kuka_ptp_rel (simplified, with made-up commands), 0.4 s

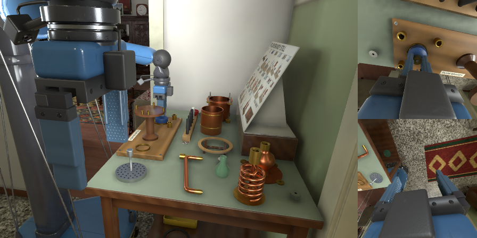R joints 39 27 80 0 -108 -39, 477 -541 1042, 0 0 -100, 0 -100 0, 94. L joints -10 -8 91 0 -83 9, 369 166 844, 0 0 -100, -1 -100 0, 22. Torso joints 845. Base. Camera 613 -764 1176, -17 92 -35, 98 19 2

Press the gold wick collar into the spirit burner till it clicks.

R: PTP_REL {A1 -0.16, A2 0.19, A3 -0.35, A4 -0.08, A5 0.10, A6 0.14}
L: PTP_REL {A1 -0.05, A2 0.73, A3 -3.00, A4 0.04, A5 2.19, A6 0.04}
L: GRIP(0.0)
